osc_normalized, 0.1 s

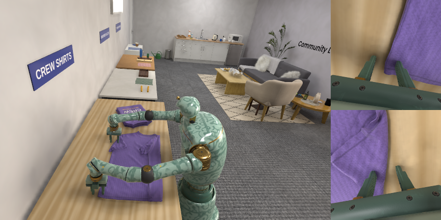R 683 -237 798, 0 2 -100, 100 -1 0, 46. L 700 252 797, -1 1 -100, -100 0 1, 46. Base. Camera 453 1035 1781, -11 -88 -46, -99 7 9

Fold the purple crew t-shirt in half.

[0.000, 0.000, 0.000, 0.000, 0.000, 0.000, 0.16, -0.001, -0.001, -0.011, 0.000, 0.000, 0.000, 0.16, 0.000, 0.000, 0.000]
